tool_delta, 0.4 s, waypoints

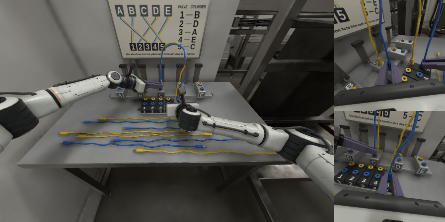R 54 369 472, -6 42 90, 100 0 7, 12. L -43 336 578, 72 43 55, 61 0 -79, 12. Base. Head 0 43. Camera 442, 0 68 73, 100 0 0

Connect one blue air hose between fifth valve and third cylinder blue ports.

R501500500500500500515 L501501499500500500515 B500500500
